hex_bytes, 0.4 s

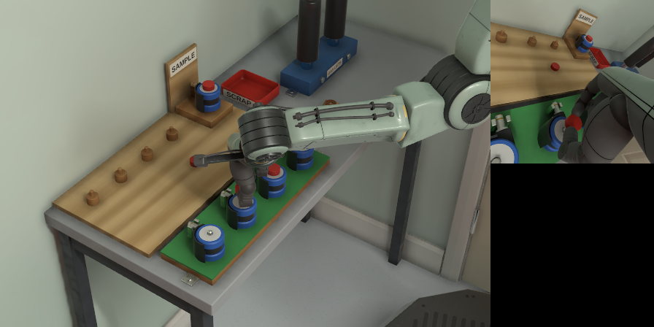R -6 988 1095, -1 100 0, -9 0 100, 10, tips 22 36 129, 24 75 130, 8 54 76, -13 51 68. Base. Camera 1071, 0 64 77, 100 0 0

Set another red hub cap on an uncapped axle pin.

7F67C480F800800800FFF800800800800800800800800800800800800800800800
